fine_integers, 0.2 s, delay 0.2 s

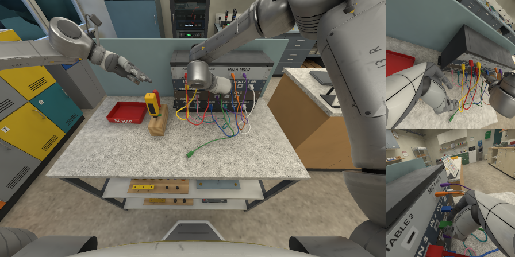R 728 -139 1059, 72 -8 -69, -15 -99 -4, 7, tips 15 31 135, 18 60 136, 7 48 68, -11 47 60. L 613 184 1167, -31 -85 -43, -81 0 59, 17, tips 15 -27 134, 16 -74 136, 7 -47 80, -11 -43 71. Base. Head 0 48. Camera 136 2 1412, 67 0 -75, 0 -100 0
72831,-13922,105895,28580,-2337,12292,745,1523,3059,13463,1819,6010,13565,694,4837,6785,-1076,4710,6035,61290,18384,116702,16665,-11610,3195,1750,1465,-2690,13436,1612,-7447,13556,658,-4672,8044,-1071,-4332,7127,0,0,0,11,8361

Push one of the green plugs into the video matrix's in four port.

73433,-13920,105964,28575,-2351,12288,45,1773,5063,12862,2086,4087,12740,694,4934,6685,-1072,4677,5957,61202,18389,116752,16666,-11616,3201,1771,1448,-2629,13428,1564,-7457,13582,646,-4671,8052,-1070,-4331,7149,-14,-7,0,14,8333
